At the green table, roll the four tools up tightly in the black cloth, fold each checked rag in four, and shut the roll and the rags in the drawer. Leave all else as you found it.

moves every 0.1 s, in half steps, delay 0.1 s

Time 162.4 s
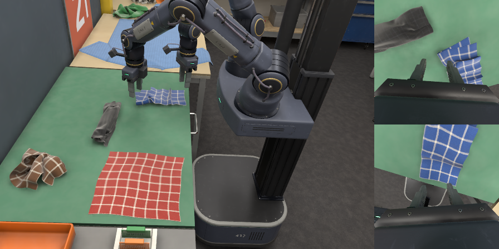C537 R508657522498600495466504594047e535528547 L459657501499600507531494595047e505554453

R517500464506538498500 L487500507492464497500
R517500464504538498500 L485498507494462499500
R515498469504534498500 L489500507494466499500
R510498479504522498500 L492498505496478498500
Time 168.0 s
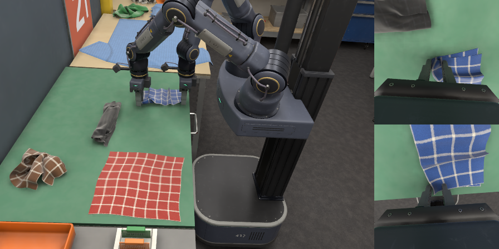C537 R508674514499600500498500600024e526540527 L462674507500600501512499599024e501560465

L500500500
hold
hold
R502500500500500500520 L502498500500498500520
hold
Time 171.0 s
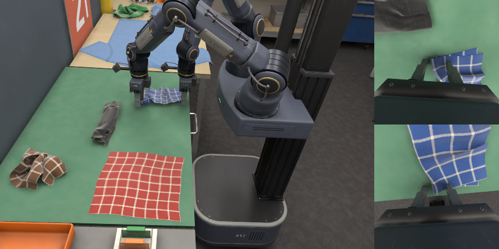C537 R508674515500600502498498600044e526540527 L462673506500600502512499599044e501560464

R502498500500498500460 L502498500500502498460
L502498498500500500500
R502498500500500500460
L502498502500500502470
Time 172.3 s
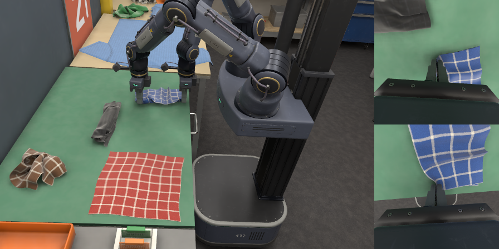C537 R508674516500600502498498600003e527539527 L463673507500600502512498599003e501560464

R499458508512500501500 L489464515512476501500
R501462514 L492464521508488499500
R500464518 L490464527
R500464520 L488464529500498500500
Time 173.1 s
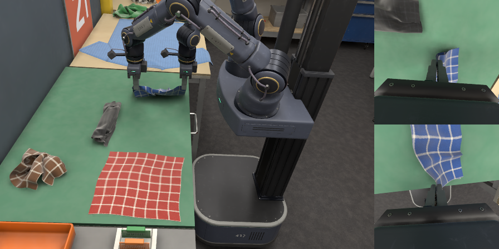C537 R507659522500600508498492600003e538529536 L458659516500600508498492600003e504556466

R500466524 L491468533
R500468526 L491468535
R500470526 L491470537
R500470528 L491470537
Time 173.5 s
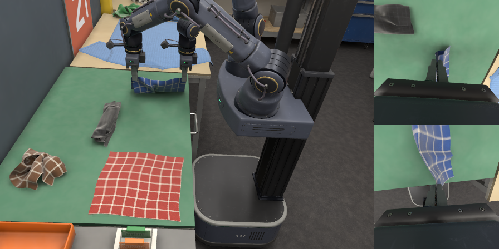C537 R507652527500600508498492600003e542526543 L455652523500600508498492600003e504556470

R498470528 L491470537
R500470528 L491470537
R500470528 L491470537
R500472526 L493472533
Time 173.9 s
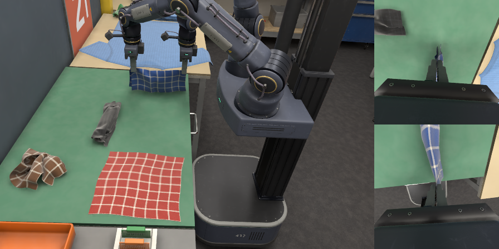C537 R506646533500600508498492600003e547523551 L453647530500600508498492600003e504557475

R501482516 L496482522
hold
hold
hold
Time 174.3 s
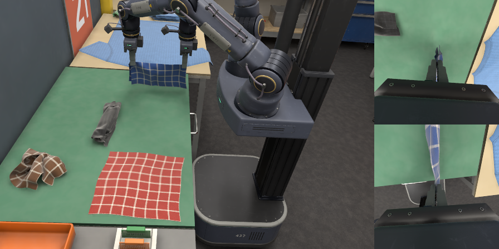C537 R506643536500600508498492600003e548522554 L452644534500600508498492600003e504558477

hold
hold
L502498498
R500498498
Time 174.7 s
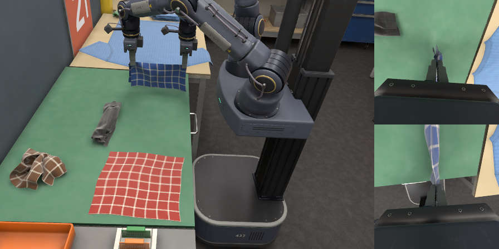C537 R506643535500600508498492600003e548522554 L452644534500600508498492600003e504558477

hold
hold
hold
hold
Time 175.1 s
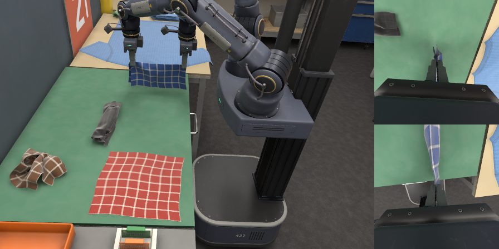C537 R506643535500600508498492600003e548522553 L452644534500600508498492600003e504558477

B493500500
B480500499
R506498499 B468500499
B467500499
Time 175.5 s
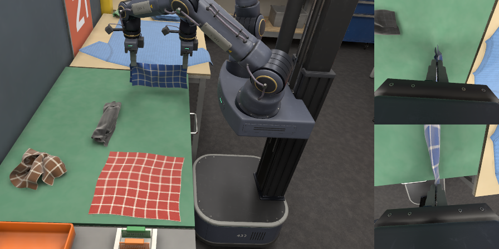C537 R510643535500600508498492600003e555522554 L457644534500600508498492600003e511557477

B478500499
hold
hold
L498500498
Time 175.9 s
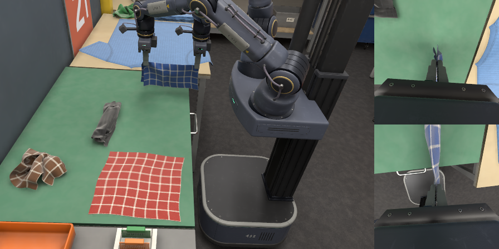C537 R519643536500600508498492600003e560522554 L465644535500600508498492600003e516558478

hold
hold
hold
hold
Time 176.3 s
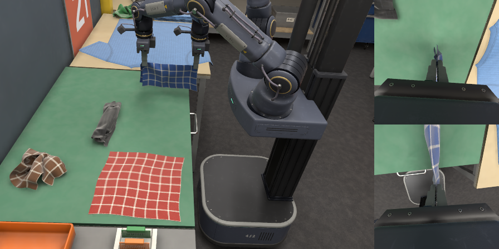C537 R519643536500600508498492600003e561522554 L465643535500600508498492600003e517558478

hold
hold
hold
hold
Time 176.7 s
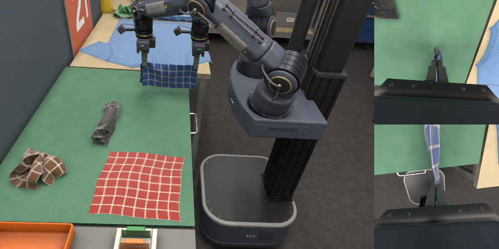C537 R518643536500600508498492600003e560522554 L465644535500600508498492600003e517558478

hold
hold
hold
hold
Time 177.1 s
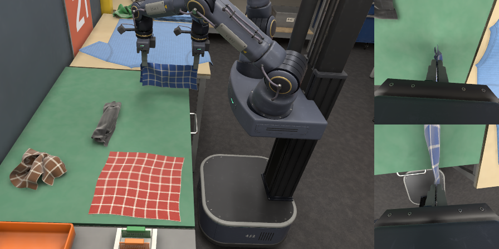C537 R518643536500600508498492600003e560522554 L465644535500600508498492600003e517558478

hold
hold
hold
R502516496512500501500 L502516496512500501500
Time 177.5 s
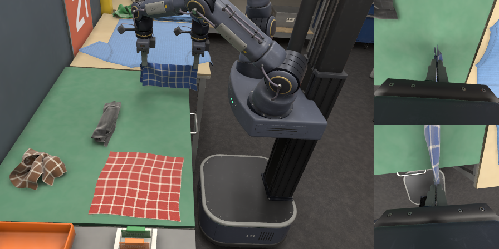C537 R518643536500600508498492600003e560522554 L465644535500600508498492600003e517558478

R503532494524500502500 L501532492524500500500
R503540486528500502500 L500538482528498500500
R502538480524500500500 L502536480526498502500
R502536478522500500500 L504532478522500502500
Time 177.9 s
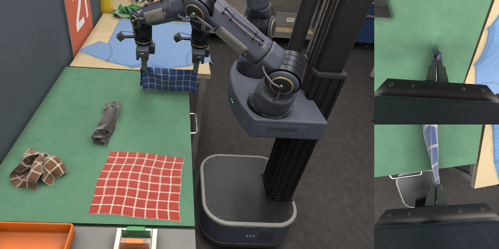C537 R518650534499597523498477597003e556527536 L464650533500597523498477597003e514559467

R502534476520500500500 L504532476520500500500
R502532474520500500500 L502532474520500500500
R502530472518500500500 L502532474520500500500
R504530472518500500500 L504530472520500500500
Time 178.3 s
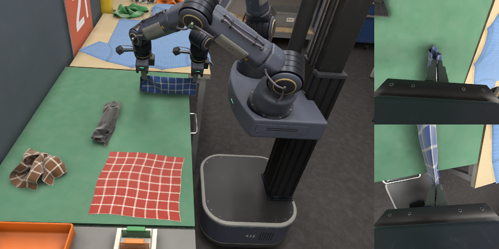C537 R519657529500593537498463593003e555535520 L465657528499593537498463593003e511562456

R503530470518500500500 L503528470520500500500
R503528468518500500500 L501526468518500500500
R501526468516500501500 L501526468518500500500
R503524468516500501500 L503524468516500501500
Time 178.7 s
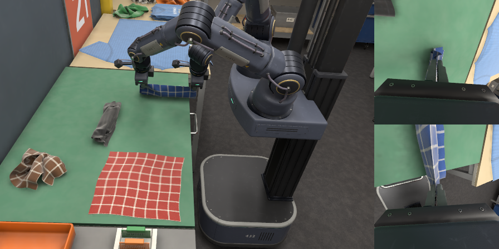C537 R519663522499587549498451587003e555544507 L465663521499587549498451587003e510569444

R503524466516500501500 L503524468516500501500
R503522466516500501500 L503522468516500501500
R501522466516498501500 L501522464516500501500
R503518464512500501500 L501518462514500501500
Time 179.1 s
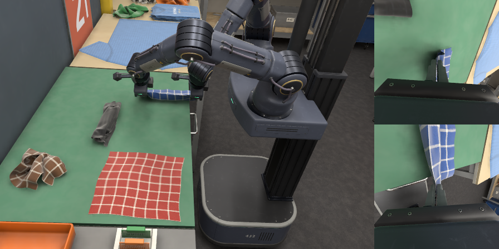C537 R519668515499581559498441581003e556554497 L465668514499581558498442581003e510576432

R503516460508500501500 L503516460510500499500
R502512458506500501500 L505512459506500499500
R503510460506500499500 L503510460504500500500
R502506476 L502506476
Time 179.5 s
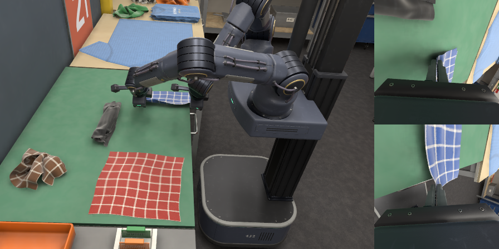C537 R519671507499577564499436577003e557561492 L465671506499577564498436577003e512581423

hold
hold
L502498502
hold
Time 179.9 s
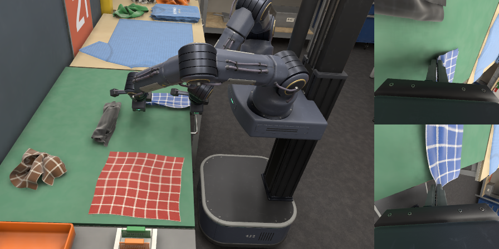C537 R519672504499576564498436576003e556562491 L465672503499577564498436577003e513582422

hold
hold
R500498504 L502498504
hold
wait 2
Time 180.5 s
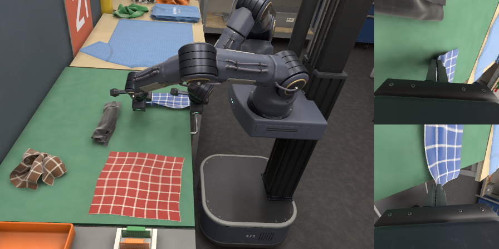C537 R519672505499577564498436576003e556562492 L465672503499577564498436577003e513582422

hold
R502500502500500500515 L500500502500500500515
R502500502500500500514 L500500502500500500513
hold
L502498502
hold
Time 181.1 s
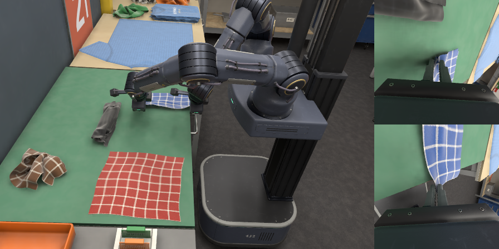C537 R519672505499576564498436576017e556562492 L465672504499577564498436577017e513582422

hold
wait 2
R502494498 L502494498
R503480484500500502500 L503480484
R503466470498500502500 L502464472498502502500
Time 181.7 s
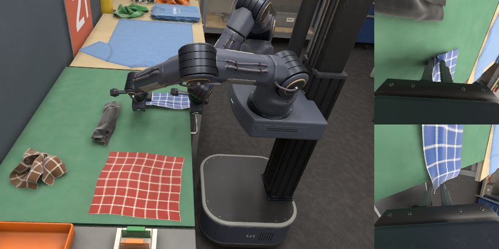C537 R519671504499576565498435576017e557561492 L465671503499577564498436577016e513581421

R503456466490500501500 L501456466492502503500
R503454470482500500500 L501454470484500499500
R502450474476500500500 L502450474478500500500e516436521
R502450476476500500500 L502448478474500500500e516436529
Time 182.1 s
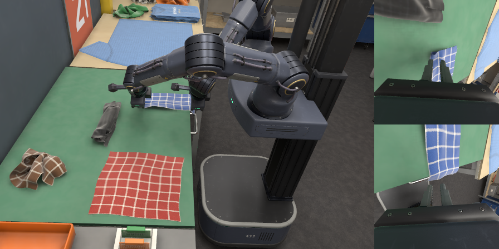C537 R519663497499582558499442582017e559553497 L465663496499581558499442581016e517570421

R502448476474500500500 L502446474472500500500
R502454480476500500500 L502452478476500498500
R501468488484500499500 L503468488484500499500
hold
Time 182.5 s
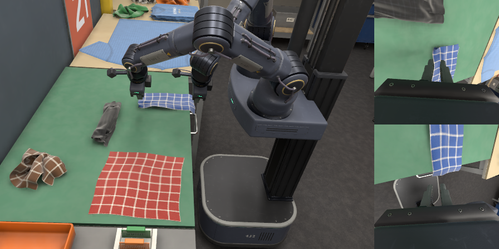C537 R520653492498590543499457590017e560543505 L465653491499590544499456590016e521559427

hold
hold
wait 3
L500500504
hold
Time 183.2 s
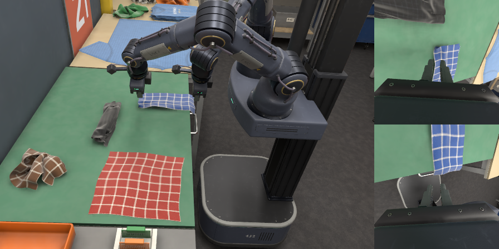C537 R519652492499591542498458591017e560543506 L465652491499591542499458591016e521559427

L502500502
hold
hold
B495499500
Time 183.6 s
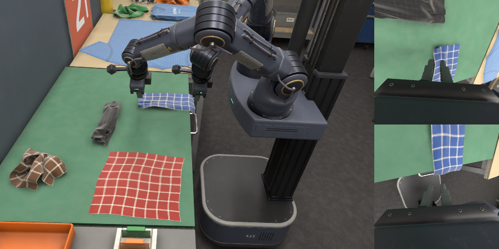C537 R519652492499591542498458591017e560543506 L465653491499591542499458591016e521559427

B483496500
B468492501
L506494503 B454489501
B447487501
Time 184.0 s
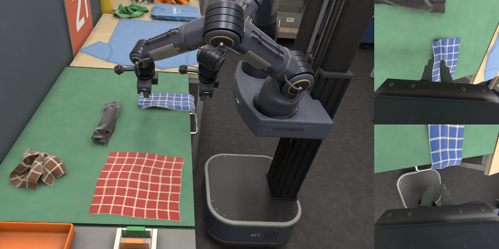C537 R531652495499591542498458591017e572543509 L477652494499591542499458591016e533558430

B446487501
B450488501
B462491501
B476494501
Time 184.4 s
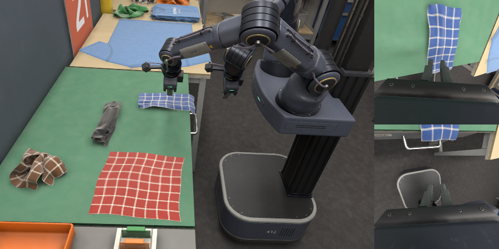C537 R551652500498591542498458591017e591543513 L497652499499591542498458591016e552559435

hold
hold
hold
hold
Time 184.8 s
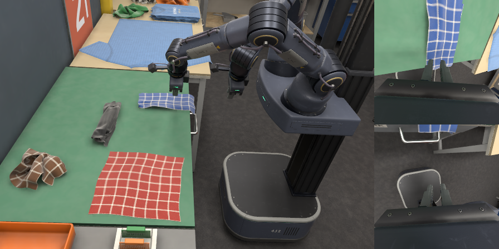C537 R552652500499591542498458591017e593543514 L498653499499591542498458591016e554559436

hold
R502498502 L502498502e499496508
Le500482526
Le502472542
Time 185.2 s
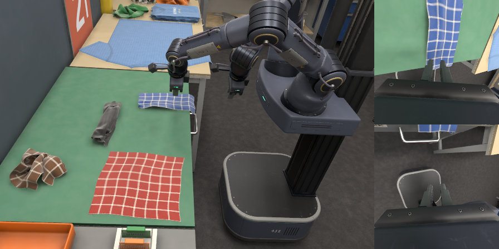C537 R553652500499591542498458591017e593543514 L499653499499591543498457590016e555557438

Le502470548
Le502472548
Le502476548
Le502478552
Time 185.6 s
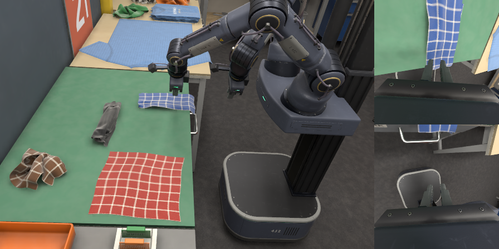C537 R553652500499591542498458591017e593543514 L499653499499590543498457590016e555551447

Le502480552
Le502484552
R497498510498494502540 L504498500498504504540e506484544
R488498527492482505540 L510496495495516512540
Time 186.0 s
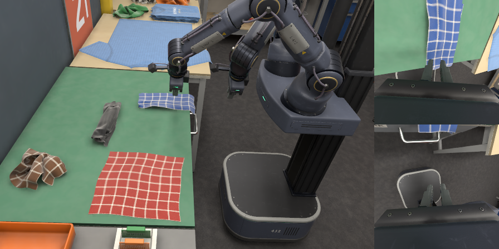C537 R552652501498591542497458591017e593543514 L499653499498591542499458591016e556548457

R479496542489470507540 L513494491492524521540
R478496546487466509540 L515494491490528523540
R476494546487466509540 L515494491490528523531
R478494544487466509530 L513494491490526523500
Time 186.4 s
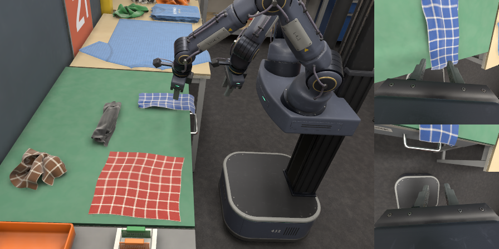C537 R548652509484594532479465591049e595536523 L501652497492592538522465591063e560544456

R478494544487466509500 L513494489490526523500
R480494544487466509500 L513492491492526523500
R478492544487466509500 L513492491492528523500
R478492544487466509500 L515494491490528523500
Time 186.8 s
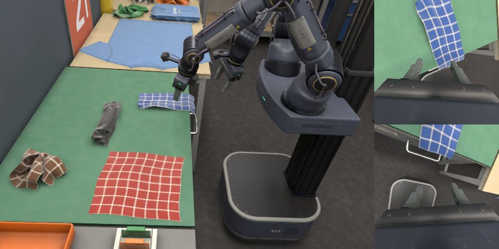C537 R543651518473595517459472587065e595530533 L504651495484592534544476586065e564540454

R478494544487468509500 L513494489490526523500
R480494544487466509500 L513492491490526523500
R480494544487466509500 L513492489492528523500
R481492542487468509500 L515494491492528523500
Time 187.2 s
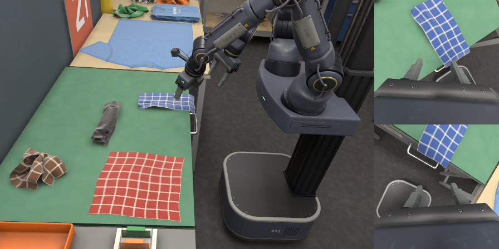C537 R538650527465594501441477577065e593526543 L506649493475591532563490577065e568538451

R479492542487468509500 L515494489492526523500
R481492542487466509500 L513492493490526523500
R481494542487466509500 L513492491490526523500
R483494542487466509500 L513492493490528523500
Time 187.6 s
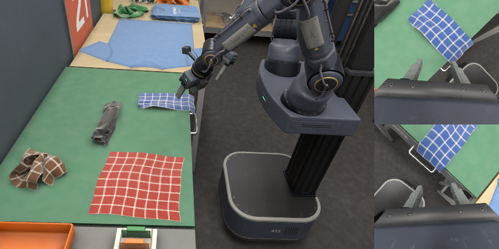C537 R534648535461590483425479563065e588525558 L509648491466589532577506564065e572536447

R483494540487468509500 L515494493492528523500
R483496534487468509500 L516498499492526523500
R488504521489470513500 L516506503490522523500
R487510507498476520500 L517512511490518525500
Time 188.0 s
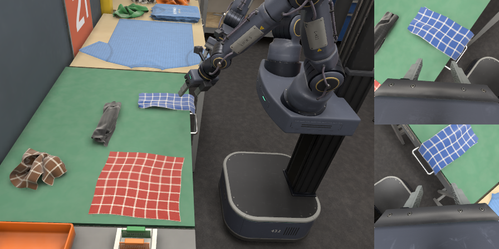C537 R531648542460585466414478546065e582527578 L511648490458584533585523548065e575535444

R488514495506482526500 L519516514490516527500
R485518487511486531500 L522520518488516529500
R487520485511486533500 L522520520488516529500
R486522481511484533500 L522522524489516531500
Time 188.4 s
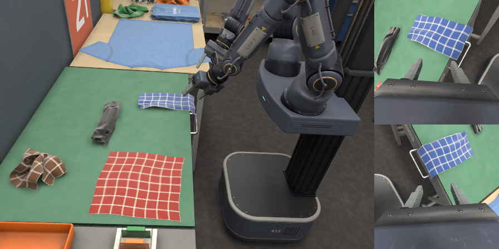C537 R528652539448578465415459534065e576530556 L515652493446577533583543535065e571535453

R486522479511484531500 L522522524489516531500
R486524479511484533500 L522522524489516531500e452530552
R488522479511484533500 L520522522489516531500
R490524479511484531500e468578410 L520524522489516531500
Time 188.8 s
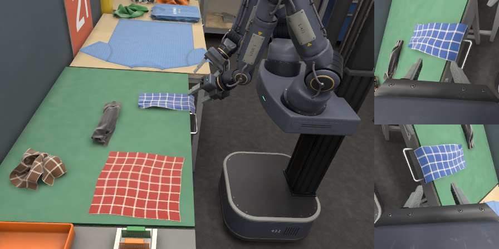C537 R525657535436568464424438520065e569542535 L520657498434567534575563522065e562541464

R492526479511484531500 L520526522489516531500
R495530482509486533500 L518528519489514531500
R497534486509488533500 L513534515489510533500
R499542490509492535500 L509540511489508535500e432614546
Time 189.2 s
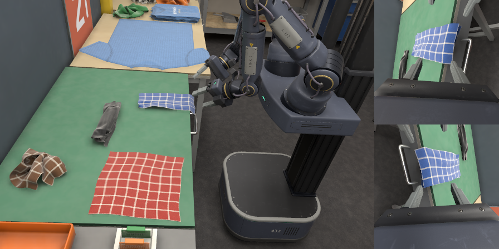C537 R523663531426555461439421507065e562561519 L523663502424554536560579509065e550556477

R501544492509494535500 L505542508491506535500
R505548494507494538500 L504546506491504535500
R506540498507494534500 L504540506493504533500e460620521
R504524500504498520500 L504524504496502520500
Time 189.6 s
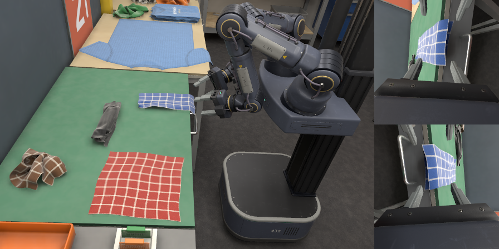C537 R523673530416537461460408500065e557587511 L524673503414537536540592501065e539581484

hold
R502498500
hold
hold
hold
